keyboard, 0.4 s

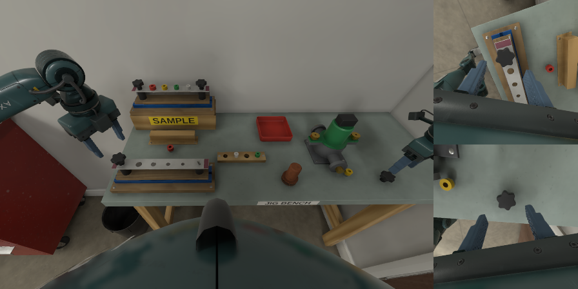R 577 466 318, 0 100 -1, 95 0 32, 63. L -294 373 329, -1 100 0, 49 0 87, 62. Base. Head 0 49. Camera 556, 0 75 66, 100 0 0

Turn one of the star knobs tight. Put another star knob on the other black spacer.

R> f12 w1 x9 L> f12 s1 x8
